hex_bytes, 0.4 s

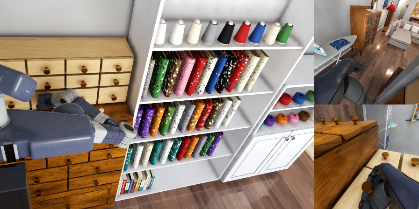R -322 1127 1085, -12 65 75, -92 21 -33, 13, tips 17 26 106, 18 64 107, 6 44 70, -10 40 63, -21 40 56. L -796 797 777, 34 73 60, 91 -9 -41, 96, tips 15 12 123, 21 -106 124, 4 -106 125, -13 -107 122, -28 -104 102. Camera 2270, 15 68 72, 98 -21 0

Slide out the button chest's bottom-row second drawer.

9A67F3622801800800FFF7F77CC80F7F582481D8008017CF8018007DE7FA7FB7DE80580A8027FF800801000800800800800800800800800800800800800800800800
